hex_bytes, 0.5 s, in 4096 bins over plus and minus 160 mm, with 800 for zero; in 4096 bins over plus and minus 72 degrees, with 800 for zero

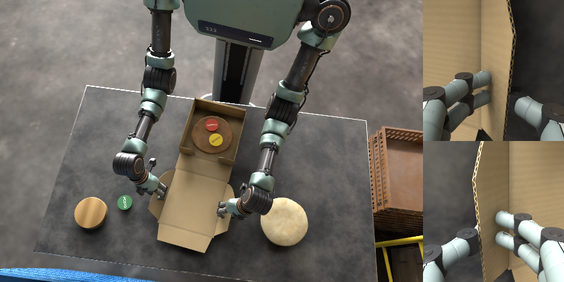R -158 1130 249, 26 95 -17, 93 -30 -22, 3, tips 0 -11 143, 12 10 146, -12 9 145. L 89 1131 180, -31 95 -2, 91 30 -28, 1, tips 0 9 144, 12 -10 145, -12 -9 146. Base. Camera 1172, 3 93 38, 100 -3 0

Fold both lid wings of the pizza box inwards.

8068318107F8802802FFF8008008008007F48068007F07FC8027D780E80C8017FCFFF800800800800800800800800800800800800
